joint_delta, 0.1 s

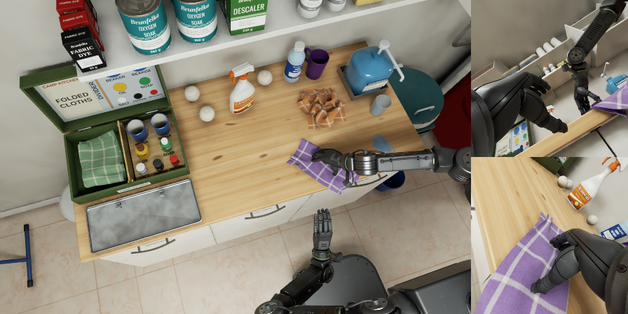R joints 86 13 -102 84 57 -50 53, 565 78 912, 1 1 -100, 83 56 2, 81, tips 12 -7 103, 18 89 104, 4 90 105, -11 90 103, -24 88 86. L joints 19 58 -84 117 -105 -81 129, 392 163 926, 96 -25 -10, -10 2 -99, 71, tips 13 3 105, 18 -81 105, 3 -81 105, -10 -81 102, -23 -80 90. Torso joints 721. Base. Camera 270 540 2077, 35 -12 -93, -30 -95 1

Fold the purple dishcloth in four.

R492471505495444429627500t501501499i500500500m499500500r500500500l500500500 L501500500500501501501499t500500500i500500500m500500500r500500500l500499500 B500500500
